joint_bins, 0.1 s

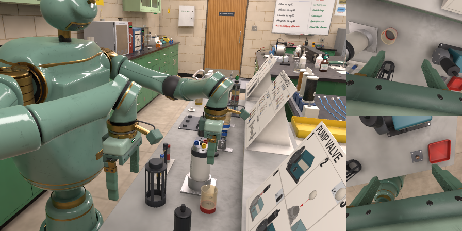R joints 93 64 -83 130 131 -116 104, 360 -258 277, 0 1 -100, 0 -100 -1, 110. L joints 80 -1 -62 62 112 -134 105, 538 -6 252, 0 0 -100, 1 -100 0, 78. Torso joints 384. Base. Camera 609 -786 645, -23 91 -33, 97 26 3

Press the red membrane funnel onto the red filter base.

128 128 128 128 128 128 128 255 121 134 128 134 121 133 124 182 128 128 128 128
